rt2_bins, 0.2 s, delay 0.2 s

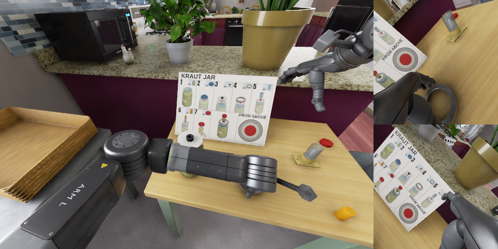R 634 -263 279, -1 0 -100, 98 21 -1, 96, tips 16 -37 106, 21 130 107, 4 130 108, -12 131 105, -31 125 84. L 490 -170 22, 0 0 -100, -92 39 0, 96, tips 15 12 123, 21 -106 124, 4 -106 125, -13 -107 122, -28 -104 102. Base. Camera 211 11 510, 75 12 -65, 13 -99 -3

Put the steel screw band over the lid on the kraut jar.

0 128 128 128 128 128 128 0 128 128 128 128 128 128 128 128 128 128 128 128 128 128 128 128 128 128 128 128 128 0 128 128 128 128 128 128 128 128 128 128 128 128 128 128 128 128 128 128
